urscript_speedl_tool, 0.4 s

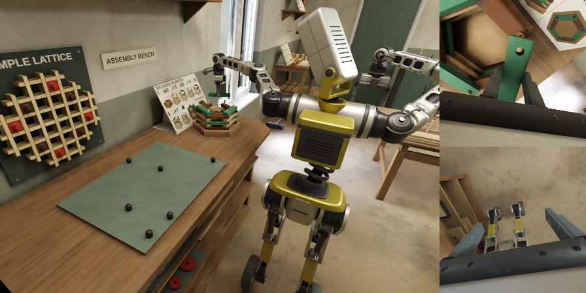R 712 337 1077, 0 100 0, 88 0 -47, 110. L 4 437 1449, 0 100 0, -4 0 100, 35. Base. Camera 632, 2 49 87, 100 -3 0

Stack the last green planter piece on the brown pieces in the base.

speedl(in_tool([0.000, 0.000, 0.000, 0.00, 0.00, 0.00]), a=5) # right
rq_move(0) # right
speedl(in_tool([0.028, 0.003, 0.050, 0.00, 0.00, 0.00]), a=5) # left
rq_move(195) # left
set_base([0.000, 0.000, 0.000])
